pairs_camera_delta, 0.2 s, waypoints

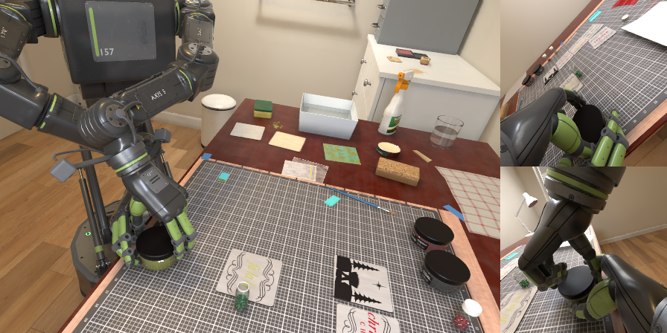R -171 145 596, 58 81 -11, -55 28 -79, 74, tips 16 12 125, 26 112 121, 6 89 126, -9 41 57, -21 40 52. L -160 132 577, -9 83 54, -90 -31 31, 77, tips 15 0 124, 23 -92 126, 6 -92 125, -10 -40 66, -22 -40 59. Camera 479, 10 -84 -54

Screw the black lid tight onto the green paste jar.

R: position x=+0 y=+0 z=+0 rotation rx=+0.0 ry=-0.1 rz=-0.1 grip=-15 thumb thumb_x=+0 thumb_y=+28 thumb_z=-5 index index_x=+0 index_y=+0 index_z=+0 middle middle_x=+0 middle_y=-25 middle_z=-5 ring ring_x=+0 ring_y=+0 ring_z=+0 little little_x=+0 little_y=+0 little_z=+0 | L: position x=+0 y=+0 z=+0 rotation rx=-0.1 ry=+0.1 rz=-0.1 grip=-5 thumb thumb_x=+0 thumb_y=+0 thumb_z=+0 index index_x=+0 index_y=+5 index_z=+0 middle middle_x=+0 middle_y=+6 middle_z=+0 ring ring_x=+0 ring_y=+0 ring_z=+0 little little_x=+0 little_y=+0 little_z=-1
